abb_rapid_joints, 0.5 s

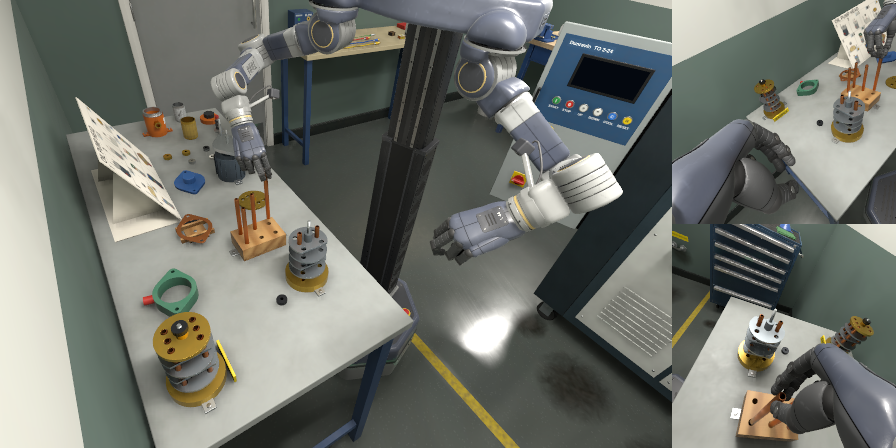R joints 83 66 -99 110 92 -62 -28, 369 -198 1045, -18 13 -97, 59 81 0, 5, tips 15 36 125, 24 55 126, 6 56 125, -9 41 61, -21 40 55. L joints 78 62 -60 89 96 -95 -27, 422 329 1151, -22 -26 -94, -77 64 -1, 16, tips 15 -32 124, 24 -62 126, 7 -63 125, -10 -40 66, -21 -39 59. Torso joints 735. Base. Camera 958 414 1613, -64 -40 -66, -59 81 8
T_ROB_R: MoveAbsJ [82.9,65.6,-99.0,109.7,92.1,-62.1,-27.8], vmax, fine, tool0;
T_ROB_R: g_MoveTo 4.8;
T_ROB_R: Set_thumb [15.0,35.6,124.6];
T_ROB_R: Set_index [23.6,54.6,125.8];
T_ROB_R: Set_middle [6.1,56.2,125.2];
T_ROB_R: Set_ring [-9.5,40.8,60.6];
T_ROB_R: Set_little [-21.2,40.0,54.8];
T_ROB_L: MoveAbsJ [77.6,61.6,-60.4,88.9,95.9,-95.3,-26.7], vmax, fine, tool0;
T_ROB_L: g_MoveTo 15.8;
T_ROB_L: Set_thumb [14.8,-31.7,124.5];
T_ROB_L: Set_index [24.2,-62.3,125.8];
T_ROB_L: Set_middle [6.8,-62.6,124.8];
T_ROB_L: Set_ring [-9.6,-40.3,65.9];
T_ROB_L: Set_little [-21.2,-39.2,59.3];
Set_torso [734.6];
Set_base [0.0,0.0,0.0];

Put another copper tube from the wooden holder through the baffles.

T_ROB_R: MoveAbsJ [72.8,73.9,-86.1,104.8,109.4,-77.5,-40.9], vmax, fine, tool0;
T_ROB_R: g_MoveTo 0.0;
T_ROB_R: Set_thumb [15.9,41.2,122.9];
T_ROB_R: Set_index [22.9,51.8,124.8];
T_ROB_R: Set_middle [6.0,54.0,124.5];
T_ROB_R: Set_ring [-10.0,41.4,60.0];
T_ROB_R: Set_little [-21.2,40.0,53.8];
T_ROB_L: MoveAbsJ [77.7,61.5,-60.4,88.9,95.8,-95.2,-26.7], vmax, fine, tool0;
T_ROB_L: g_MoveTo 16.2;
T_ROB_L: Set_thumb [14.9,-31.8,124.5];
T_ROB_L: Set_index [24.2,-62.2,125.8];
T_ROB_L: Set_middle [6.6,-63.2,124.8];
T_ROB_L: Set_ring [-9.6,-40.5,65.9];
T_ROB_L: Set_little [-21.0,-39.1,59.3];
